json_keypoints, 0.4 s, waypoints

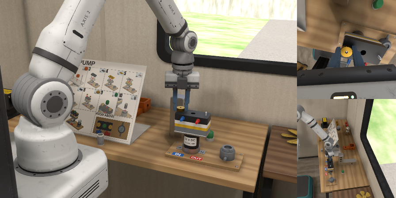R 508 -182 166, 0 0 -100, 37 -93 0, 26. Base. Camera -508 -542 566, 85 40 -33, 43 -90 1
{"arm": {"points": [507.7, -182.6, 285.7, 499.4, -160.9, 165.7, 516.2, -203.7, 165.6]}, "base": [0.0, 0.0, 0.000]}

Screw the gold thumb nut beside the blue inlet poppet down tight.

{"arm": {"points": [507.2, -183.8, 285.4, 511.5, -153.2, 165.5, 502.3, -213.5, 165.3]}, "base": [-0.2, 0.0, 0.000]}
